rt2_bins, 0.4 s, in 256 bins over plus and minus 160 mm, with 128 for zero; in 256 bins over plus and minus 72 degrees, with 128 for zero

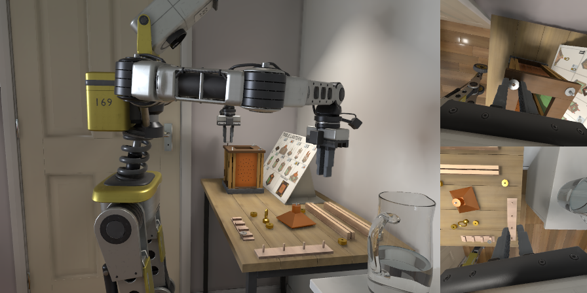R 535 -137 1015, 0 0 -100, 38 -92 0, 16. L 315 557 1012, 0 0 -100, 100 10 0, 20. Base. Camera 219 -959 1199, 4 99 -14, 100 -4 2

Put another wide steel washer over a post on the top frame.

0 128 128 128 128 128 128 219 128 128 116 128 128 128 220 128 128 128
